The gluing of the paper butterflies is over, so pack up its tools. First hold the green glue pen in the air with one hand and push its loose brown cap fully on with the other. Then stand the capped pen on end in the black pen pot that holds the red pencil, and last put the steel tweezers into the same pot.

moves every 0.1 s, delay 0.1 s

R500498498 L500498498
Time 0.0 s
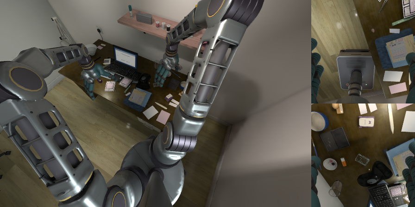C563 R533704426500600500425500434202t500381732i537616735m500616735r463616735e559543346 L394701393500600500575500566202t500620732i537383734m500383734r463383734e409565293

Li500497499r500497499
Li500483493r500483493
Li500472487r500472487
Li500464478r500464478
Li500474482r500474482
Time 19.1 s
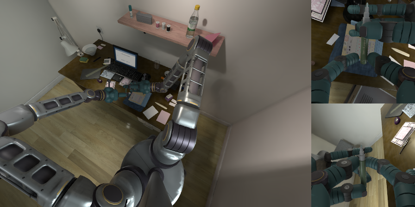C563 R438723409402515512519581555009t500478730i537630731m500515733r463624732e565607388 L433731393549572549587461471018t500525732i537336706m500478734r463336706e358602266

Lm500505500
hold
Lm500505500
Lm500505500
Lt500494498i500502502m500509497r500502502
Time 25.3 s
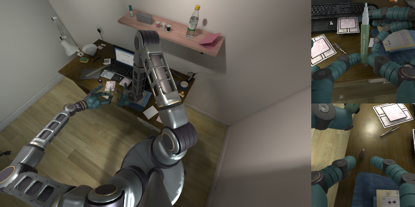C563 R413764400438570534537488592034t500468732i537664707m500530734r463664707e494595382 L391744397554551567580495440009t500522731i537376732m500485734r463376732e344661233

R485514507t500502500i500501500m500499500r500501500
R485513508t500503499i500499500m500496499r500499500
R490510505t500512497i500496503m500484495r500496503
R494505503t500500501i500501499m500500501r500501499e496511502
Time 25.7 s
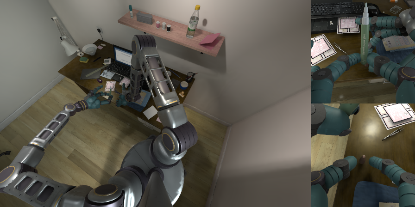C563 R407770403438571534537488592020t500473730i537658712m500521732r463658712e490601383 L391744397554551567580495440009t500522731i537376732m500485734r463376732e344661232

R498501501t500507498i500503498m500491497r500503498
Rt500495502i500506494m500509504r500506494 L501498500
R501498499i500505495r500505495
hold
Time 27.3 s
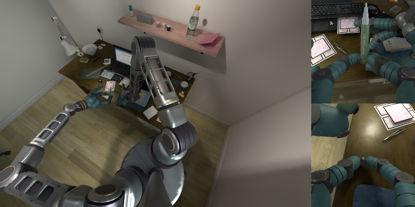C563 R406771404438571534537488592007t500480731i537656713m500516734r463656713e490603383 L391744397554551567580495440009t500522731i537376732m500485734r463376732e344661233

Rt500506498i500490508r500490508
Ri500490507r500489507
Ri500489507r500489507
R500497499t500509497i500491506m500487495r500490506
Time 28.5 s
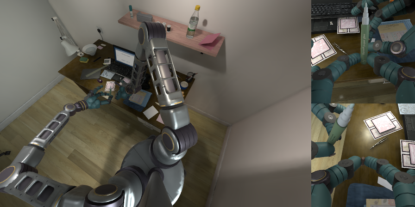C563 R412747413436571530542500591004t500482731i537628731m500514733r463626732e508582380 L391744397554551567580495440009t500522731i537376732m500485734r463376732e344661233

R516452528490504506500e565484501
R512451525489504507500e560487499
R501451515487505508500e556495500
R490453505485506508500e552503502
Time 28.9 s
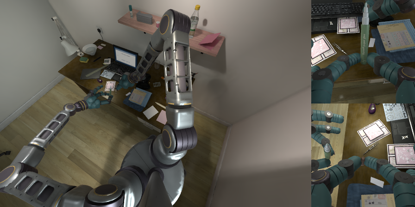C563 R416728422432570523548518586004t500482731i537625732m500514733r463625732e531573378 L391744397554551567580495440009t500522731i537376732m500485734r463376732e344661233

R478457495484507509500
R472462489485506509500
R475471487488505509500
R481478490491503508500
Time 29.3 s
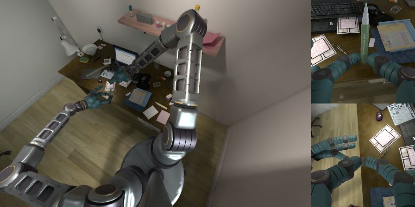C563 R406712419427567515553541574004t500482731i537625732m500514733r463625732e546577379 L391744397554551567580495440009t500522731i537376732m500485734r463376732e343661233

R489488492495501505500
hold
R499498497
Rt500524489i500498501m500465482r500499501
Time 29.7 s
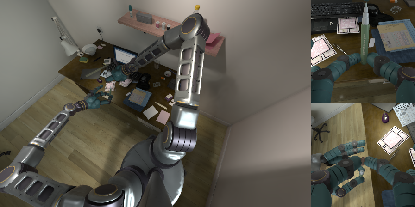C563 R403710417425565513552546572004t500482731i537625732m500514733r463625732e550581381 L391744397554551567580495440009t500522731i537376732m500485734r463376732e344661233

Rt500519491i500496502m500471486r500496502
R500499498500500501500t500515494i500492503m500478490r500492503
R501500497t500511496i500496502m500483493r500496502
R503502494500500499500i500501500r500501500
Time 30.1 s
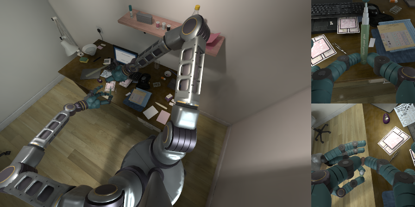C563 R403710417424564513552546572005t500481731i537619734m500514734r463619734e550581381 L391744397554551567580495440009t500522731i537376732m500485734r463376732e344661233

R504503491501499498500t500512495r500504499
R504503490i500503499r500503498
R504503492501500498500
R504503491501500497500
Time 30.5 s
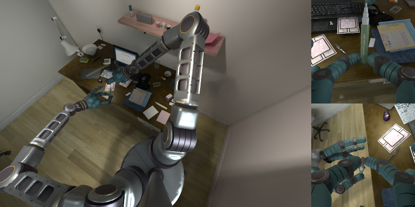C563 R405712414426565513552545573005t500481731i537622733m500514734r463622733e546577380 L391744397554551567580495440009t500522731i537376732m500485734r463376732e343661233

R502504492t500514494i500502499m500480491r500502499
R500505494t500515493m500478490
R499507495
R498507495499500500500
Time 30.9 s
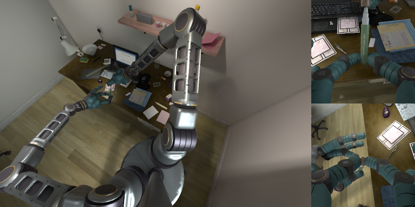C563 R405715412427567513553543573005t500481731i537624733m500514734r463624732e540574378 L391744397554551567580495440009t500522731i537376732m500485734r463376732e344661233

R498508495497500501500t500515494
R499508496496500503500
R500507498495500504500t500516493m500476489
R501505499494500504500t500518492m500474488
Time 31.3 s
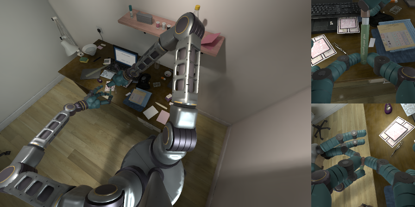C563 R404719410425565510551549571005t500481731i537624732m500514734r463624732e546583383 L391744397553551567580495440009t500522731i537376732m500485734r463376732e344661233

R501503500495500504500t500520491m500470485
R501501500t500522490m500468484
R499501498t500523489m500466482
R498500496i500499500m500467483r500499501
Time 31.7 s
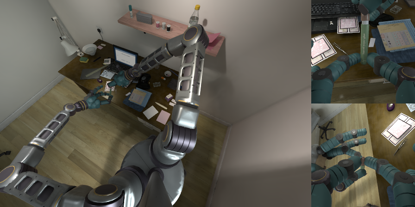C563 R404721410423563507550553568004t500482731i537624732m500514734r463624732e555594386 L391744397553551567580495440009t500522731i537376732m500485734r463376732e343661233

R498499496500500501500t500517492i500494502m500475488r500495502 L500498498
R499498496t500512495i500494502m500482492r500494503
R499499497t500513495i500498501m500481492r500498501
R499499497i500501500m500482492r500501500
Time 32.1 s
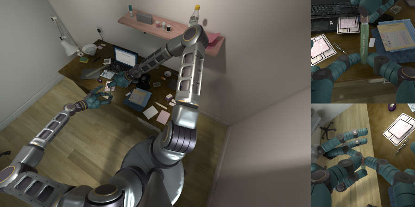C563 R404721410422563507549554568005t500481731i537619734m500514734r463619734e555594386 L391744397553551567580495440009t500522731i537376732m500485734r463376732e343661233

R498499496501500499500t500512495i500503499m500483493r500503499
R498499495502500498500i500503499
R497499493504500497500t500514494m500481491r500503499
R498499494506500495500t500516493i500502499m500477489r500502499e454464488
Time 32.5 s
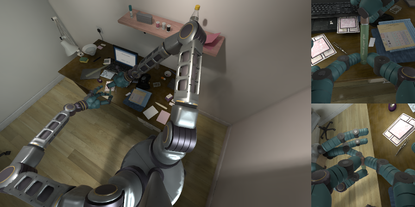C563 R403721409423563508550551570005t500481731i537623733m500514734r463622733e546585384 L391744396554552567580495440009t500522731i537376732m500485734r463376732e343661232

R499498497506500495500t500519491m500472487e458469487
R500500499505500496500t500522490i500501499m500469485r500501499
R500502499503500497500t500524488m500465481
R500503498t500527487m500461479
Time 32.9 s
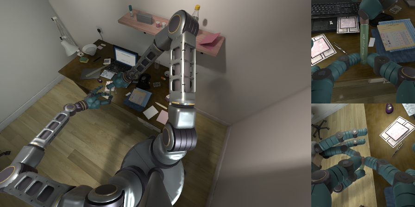C563 R403721409426566513552544573004t500482731i537623732m500514733r463624732e534575380 L391744396554551567580495440009t500522731i537376732m500485734r463376732e344661233

R499504496t500526487
R499506495
R498507494
R497507493
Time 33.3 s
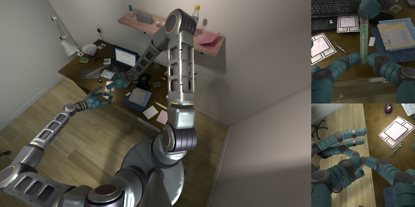C563 R403722409426566514552544573003t500483730i537624732m500514733r463624732e531575379 L391745396553552567580495440009t500522731i537376732m500485734r463376732e344661232

R498507493
R499507493
Rt500525488m500460478
hold
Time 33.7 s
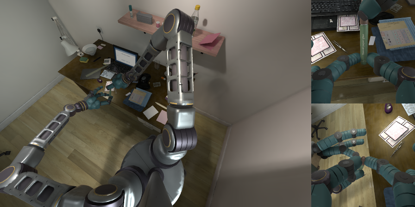C563 R402723408426566514553543573003t500483730i537624732m500514733r463624732e530574379 L390745396553552567580495440009t500522731i537376732m500485734r463376732e344661232

hold
R498507494
R498508493
R498509492
R498509492
hold
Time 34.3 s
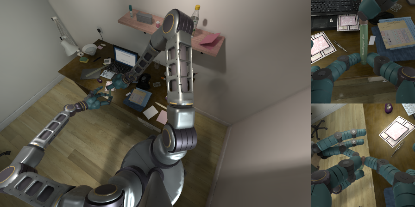C563 R402723408426566514552543573003t500483730i537624732m500514733r463624732e529575379 L390746395553552567580495440009t500522731i537376732m500485734r463376732e344661232

hold
hold
R498509492
R498510491
R498511491
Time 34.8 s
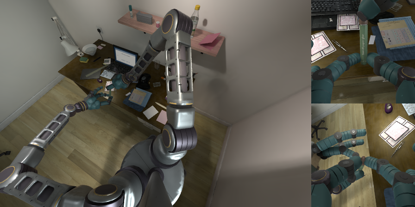C563 R402724408426566514553543573003t500483730i537624732m500514733r463624732e528575379 L390746395553552567580495440009t500522731i537376732m500485734r463376732e343661232

R498511491
R498510491
R498509491
hold
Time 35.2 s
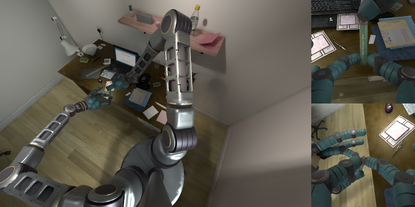C563 R402724408426566514553543573003t500483730i537624732m500514733r463624732e527575379 L390746395553553566580495440009t500522731i537376732m500485734r463376732e344661232

hold
R499507493
R500504494e500508505
R501500496e504506504
R502497498e506505503
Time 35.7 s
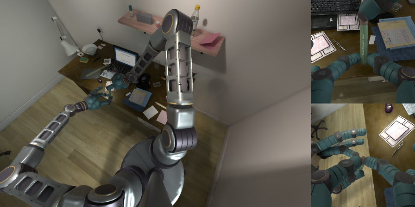C563 R402723408426566514553543573003t500483730i537624732m500514733r463624732e529574379 L390745396553552567580495440009t500522731i537376732m500485734r463376732e344661232

R503495500e508504503
R503493501e509504503
R503492501e509504502
R502493501e507504502
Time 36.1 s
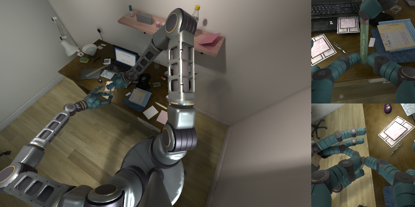C563 R404721409427567513553543573003t500483730i537624732m500514733r463624732e533574379 L391743397554551567580495440009t500522731i537376732m500485734r463376732e344661233

Rt500521491i500498501m500466483r500498501e504504503
Rt500520491i500499501m500468484
Rt500523489m500464481r500499500
Rt500526487i500501500m500461478r500501500
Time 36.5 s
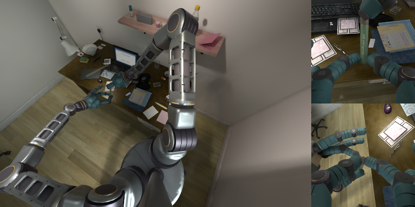C563 R404720409427567513553543573003t500482731i537623733m500514733r463622733e534574379 L391743397554551567580495440009t500522731i537376732m500485734r463376732e344661233

R500496499 Lt500479491m500532484
Rm500460478 Lt500493498m500511496
Lt500501500m500499500
Lt500501500
R501497499 Lt500502499m500499499
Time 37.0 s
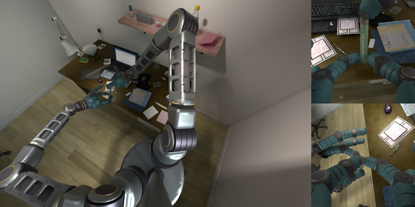C563 R404720409427567513553543573003t500482731i537624733m500513733r463624733e534574379 L391743397554551567580495440012t500523731i537376732m500482735r463376732e344661233

Lt500502499m500499499
Lt500506500i500493497m500494500r500493497
Rt500525488m500463480r500499500 Lt500513501i500479489m500485500r500479489
Rt500520491i500496502m500470485r500495502 Li500478488r500478488
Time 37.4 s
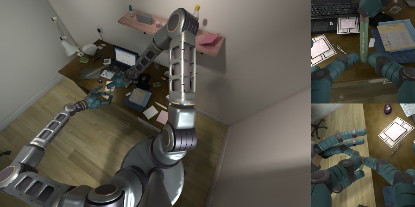C563 R404720409427567513553543573003t500482731i537624733m500513733r463624733e534574379 L391744397554551567580495440021t500528731i537371730m500478734r463371730e344661233

Rt500515494i500493503m500477490r500493503 Lt500506500i500479486m500492500r500479486
Rt500511496i500495502m500483493r500495502 Lt500501500i500480486r500480486
Ri500500499r500500499 Li500485488r500485488
Rt500512495i500503498m500482492r500504498 Li500490492r500490492
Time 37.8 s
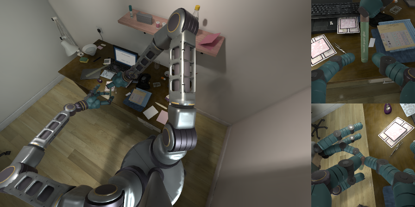C563 R404720409427567513553543573004t500482731i537618735m500514734r463618735e534574379 L391744397554551567580495440040t500536732i537343712m500468734r463343712e344661233

L500498499
Ri500504499r500504499 L498496497
L492490489
R501497499 L484483479
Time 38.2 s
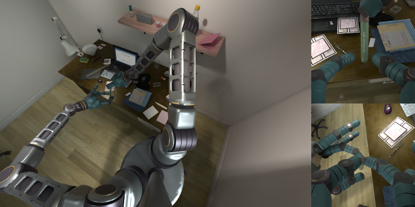C563 R404720409427567513553543573004t500482731i537623733m500514734r463623733e534574379 L390743396554551567580495440039t500536732i537336707m500468734r463336707e343660231

R503488503 L477476469
R509479508e523501499 L473473464e494491465
R523476513501503498500t500514494m500480491r500501499e526491492 L470475462500499499500
R537480513501506497500 L468480461500498499500
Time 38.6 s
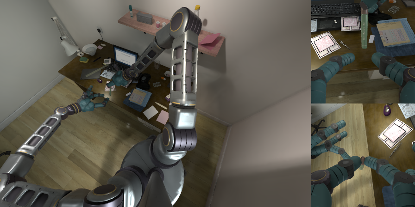C563 R407715412427567514553543573004t500482731i537624733m500514734r463624733e541570376 L380734383552552568581496441039t500535732i537336707m500468734r463336707e340653215

R546489510501509497500t500513495m500481492r500500499 L466485460500497499500
R551500509502510496500t500515494m500478490 L465489460500495499500
R553505508502511495500t500518492m500474487 L463493461500494499500e503501461
R554505509502512495500t500520491i500500499m500470485r500501500 L463495461500494499500
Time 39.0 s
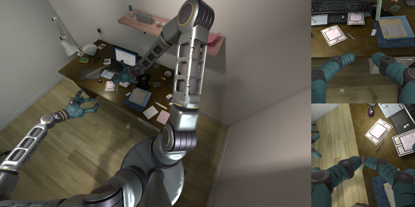C563 R426712417433570524564538566004t500482731i537624733m500514734r463623732e541557367 L365728367547552571585496447039t500535732i537336707m500468734r463336707e340648197

R554504509502512494500t500523489m500466482e491480482 L464495461500493499500
R554504509501512494500t500525487m500462479 L464494461500493499500
R555504509501512493500t500526487i500501500m500460478 L464495461500493499500
R555505509502512493500t500527487 L464495462500493499500
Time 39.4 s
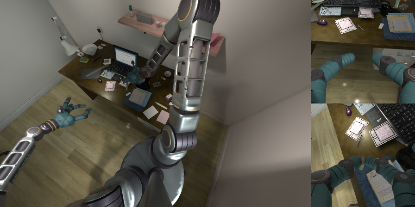C563 R449714421443574536577533555003t500483731i537623732m500514734r463625732e540550360 L349726351540551576590495456039t500535732i537336707m500468734r463336707e343646180

R553504509502513494500e482487487 L464495462500493500500e510502467
R554505509502513494500e477488489 L463495461500493500500
R554505509502512493500e474490490 L464496461500493500500
R555505510502512493500e470492491 L464494462501493500500
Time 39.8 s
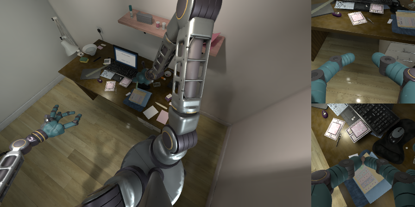C563 R471716425455576547587525542003t500483731i537624732m500514734r463624732e535545355 L333725335531551580594495467039t500535732i537336707m500468734r463336707e348645166

R555504510502513493500e466494492 L465495462500493499500
R554504510502513493500e464497494 L464495462500493499500
R554503511502512494500e469499497 L464495463500493500500
R555502512502511494500e473502500 L465496464500493500500
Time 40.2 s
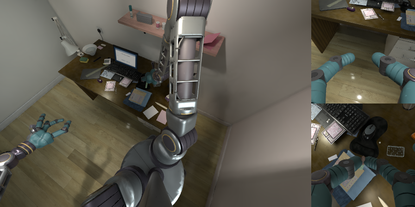C563 R494718430469578554594518528003t500483731i537624732m500514734r463624732e526543352 L317723319523551583597495477039t500535732i537336707m500468734r463336707e354644154

R555501512502511494500e477503502 L472494470500494500500
R555500513502511494500e482504503 L481496478500496500500
R555501513502511494500e479507505 L490498489
R555501513501510495500e482508507 L498498498500499501500
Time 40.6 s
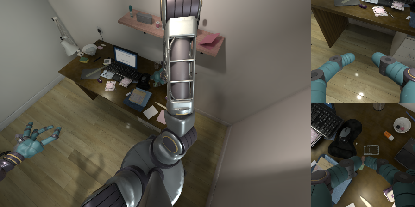C563 R517719435482578559598511514003t500483731i537624732m500514734r463624732e522544353 L306722308517551584599495484039t500535732i537336707m500468734r463336707e357645149

R554500513502510495500e488508508 L501498501
R554500512502510495500e484511510
R554501511502510495500e479514512
R553500512502510495500e483514513
